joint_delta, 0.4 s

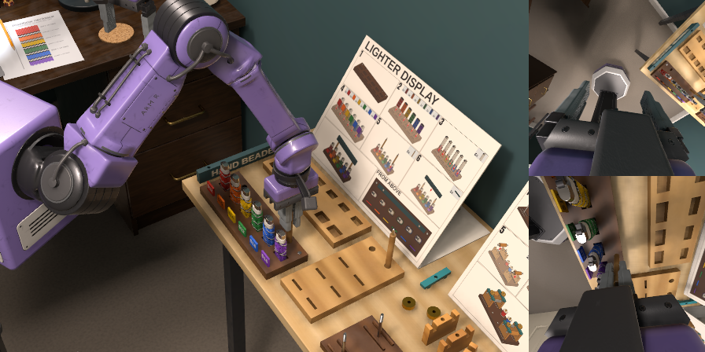R joints 141 15 -22 112 14 -31 -88, 418 -422 81, 0 0 -100, 90 -43 0, 11. L joints 151 -3 36 84 8 -84 66, 492 17 324, 0 0 -100, 4 -100 0, 94. Torso joints 741. Base. Camera -503 -968 1225, 60 40 -69, 55 -84 0

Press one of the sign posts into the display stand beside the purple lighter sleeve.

R500500499502499503499511 L500500500501500501500500 B500500500
